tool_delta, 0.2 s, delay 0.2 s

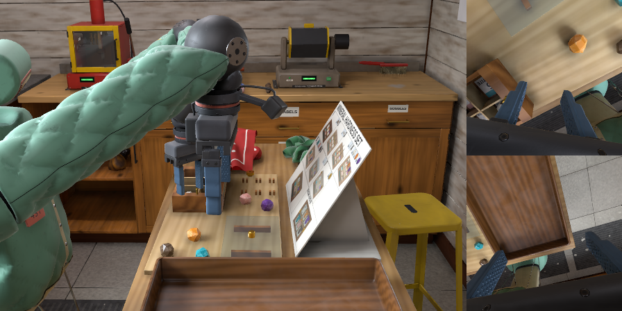R -25 314 733, 0 100 0, -10 0 -100, 110. L -113 513 1216, 0 100 0, -74 0 -67, 48. Camera 628, 0 34 94, 100 1 0

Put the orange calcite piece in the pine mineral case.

R499500499 L562541519500501500500
